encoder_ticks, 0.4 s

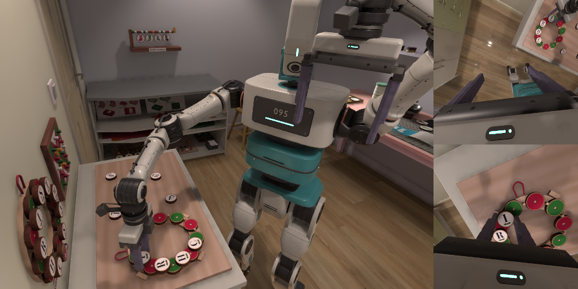R joints 76 18 -80 48 77 -85 90, 611 -190 60, 0 0 -100, -87 -49 0, 48. L joints 160 24 -130 74 -32 108 -144, 395 195 536, 0 0 -100, 0 -100 0, 128. Torso joints 395. Base. Camera 905 262 745, -72 -49 -49, -57 82 4
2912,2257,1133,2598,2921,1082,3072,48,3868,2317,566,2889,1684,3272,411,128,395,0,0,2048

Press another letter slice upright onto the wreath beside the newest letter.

2897,2250,1132,2582,2915,1098,3063,38,3865,2316,566,2886,1684,3272,409,128,395,0,0,2048
